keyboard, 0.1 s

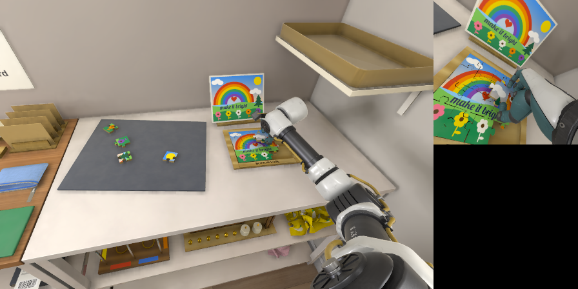R 220 543 634, 0 100 0, -8 0 100, 24, tips 16 20 107, 17 73 107, 7 45 63, -10 43 56, -22 42 51. Base. Head -35 38. Camera 579, 3 68 73, 100 -5 0

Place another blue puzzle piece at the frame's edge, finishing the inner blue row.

> d9 r4 w2 q1 x15
